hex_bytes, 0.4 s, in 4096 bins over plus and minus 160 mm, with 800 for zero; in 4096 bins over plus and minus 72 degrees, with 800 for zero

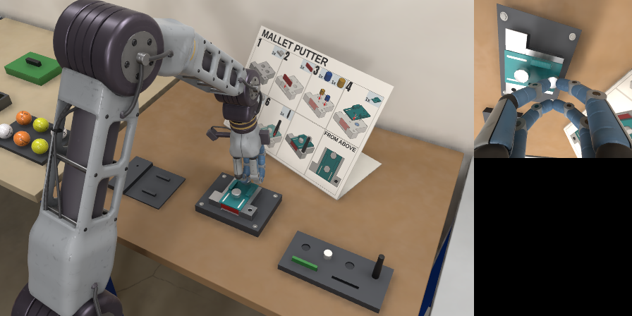R 29 768 793, 14 99 -2, 23 -1 97, 7, tips 18 -10 145, 18 12 146, -18 5 144, -18 -6 144. Base. Camera 842, -1 67 74, 100 1 0

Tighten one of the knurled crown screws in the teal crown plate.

84275B7F68C4807D95FFD800800800800800800800800800800800800800800800
